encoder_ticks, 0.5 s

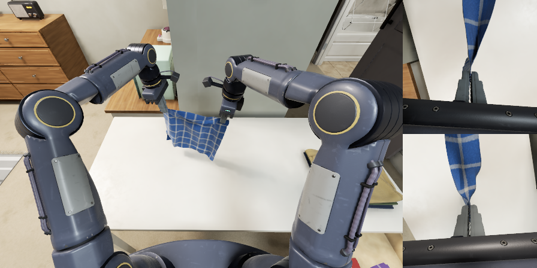R joints -22 37 -7 75 -11 66 -56, 554 -82 1090, 11 12 -99, 97 -23 8, 2. L joints 3 47 27 56 -32 82 -84, 611 149 1092, 4 -15 -99, -97 24 -8, 2. Torso joints 565. Base. Head 0 49. Camera 52 1 1577, 66 0 -75, 0 -100 0
1794,2469,1973,2907,1918,2798,1406,2,2087,2585,2356,2687,1689,2982,1096,2,565,0,0,2048,2049,2601

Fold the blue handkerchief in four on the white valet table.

1855,2549,2012,2680,1912,2914,1219,0,2046,2565,2330,2650,1690,2979,1229,0,565,0,0,2048,2048,2601
